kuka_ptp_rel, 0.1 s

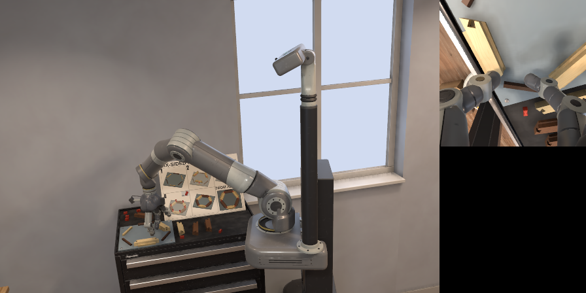R joints -7 51 -45 90 23 66 26, 618 -235 70, 0 0 -100, -9 -100 0, 32, tips 0 -29 176, 30 124 158, 0 27 178, -30 120 161. Torso joints 892. Base. Camera 15 1476 1007, 15 -94 -30, -99 -13 -7

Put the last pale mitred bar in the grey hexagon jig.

PTP_REL {A1 -0.09, A2 0.35, A3 -1.06, A4 0.30, A5 0.60, A6 0.40, A7 2.85}
GRIP(31.9)
